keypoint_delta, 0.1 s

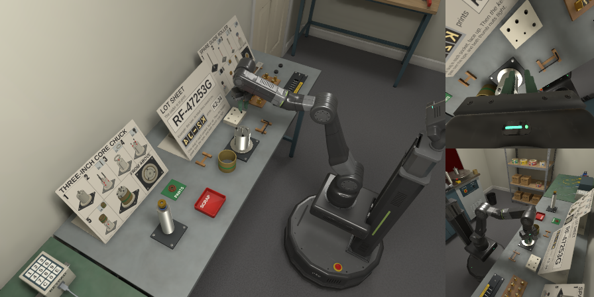R 99 1128 1210, 0 100 -1, 89 0 45, 20. Base. Camera 1293, 0 76 65, 100 0 0

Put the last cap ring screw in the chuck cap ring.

R501527540511501489490500515 B500500500
